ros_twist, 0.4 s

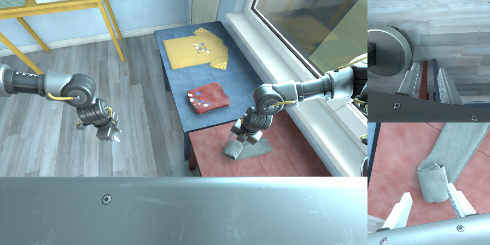R 384 -257 885, 1 0 -100, -61 -79 0, 62. L 391 304 921, 0 0 -100, 100 0 0, 34. Base. Head 0 61. Camera 116 4 1550, 48 0 -88, 0 -100 0

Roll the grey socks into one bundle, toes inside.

right_twist: {linear: {x: -0.008, y: 0.010, z: -0.048}, angular: {x: -0.08, y: 0.04, z: 0.17}}
right_gripper: {position: 0.062}
left_twist: {linear: {x: 0.000, y: 0.000, z: 0.000}, angular: {x: 0.00, y: 0.00, z: 0.00}}
left_gripper: {position: 0.034}
cmd_vel: {linear: {x: 0.000, y: 0.000}, angular: {z: 0.000}}
head: {pan: 0.00, tilt: 0.00}
